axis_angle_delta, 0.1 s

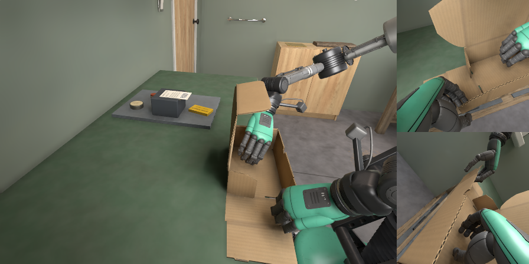R 513 -28 20, 31 -1 -95, 3 100 0, 30, tips 15 25 124, 21 70 125, 4 70 125, -13 70 121, -27 72 110. L 441 180 36, -15 -41 -90, -99 3 16, 20, tips 15 -29 124, 21 -64 125, 4 -65 125, -12 -65 122, -27 -67 109. Base. Camera 620 532 425, 9 -85 -51, -99 -11 2

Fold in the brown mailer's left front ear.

right position: 0.0 -0.1 -1.3; rotation: -0.93 0.34 -0.12 1.4; gripper: 3.8; thumb: 0.0 0.0 0.0; index: 0.2 1.4 0.2; middle: 0.0 0.0 0.0; little: 0.0 0.1 0.0
left position: 3.0 -0.9 -0.2; rotation: 0.00 -1.00 -0.01 2.1; gripper: 2.0; thumb: 0.0 0.0 0.1; index: 0.0 0.0 0.0; middle: 0.0 0.1 0.1; ring: 0.0 0.1 0.0; little: 0.0 0.0 0.0
base: 0.0 0.0 0.0
